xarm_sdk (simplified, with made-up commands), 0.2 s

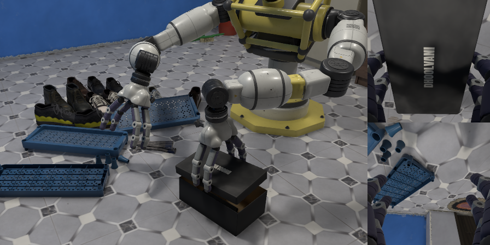R 1061 -269 235, 45 -6 -89, 14 99 0, 200, tips 29 -113 235, 29 113 234, -29 112 235, -29 -113 235. L 963 177 185, -8 7 -99, -99 13 9, 191, tips 29 109 236, 29 -108 236, -29 -108 236, -29 108 236. Camera 1993 782 1022, -70 -54 -47, -61 79 0
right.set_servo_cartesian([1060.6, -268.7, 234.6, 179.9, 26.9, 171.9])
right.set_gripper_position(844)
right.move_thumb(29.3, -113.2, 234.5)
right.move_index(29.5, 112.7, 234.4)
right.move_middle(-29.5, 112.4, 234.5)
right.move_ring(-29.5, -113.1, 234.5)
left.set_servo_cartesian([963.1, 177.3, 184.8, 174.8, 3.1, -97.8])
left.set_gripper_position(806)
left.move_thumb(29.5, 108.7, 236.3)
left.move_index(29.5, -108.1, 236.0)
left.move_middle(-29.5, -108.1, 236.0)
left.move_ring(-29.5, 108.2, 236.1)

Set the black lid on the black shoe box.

right.set_servo_cartesian([1060.7, -268.7, 234.9, 179.9, 26.9, 171.9])
right.move_thumb(29.3, -113.0, 234.6)
right.move_index(29.5, 113.4, 234.6)
right.move_middle(-29.5, 112.4, 234.6)
right.move_ring(-29.5, -113.2, 234.7)
left.set_servo_cartesian([964.1, 177.1, 177.2, 174.9, 3.3, -98.0])
left.set_gripper_position(745)
left.move_thumb(29.5, 99.2, 238.7)
left.move_index(29.5, -92.0, 240.1)
left.move_middle(-29.5, -92.0, 240.1)
left.move_ring(-29.5, 90.9, 240.5)
